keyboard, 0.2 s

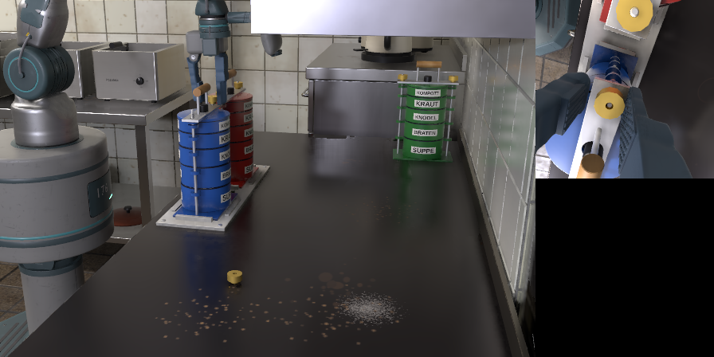R -110 268 1368, 4 100 -1, 98 -4 -20, 33. Base. Camera 505, 0 32 95, 100 0 0

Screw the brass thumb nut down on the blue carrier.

> a2 w6 q25 l1 x1
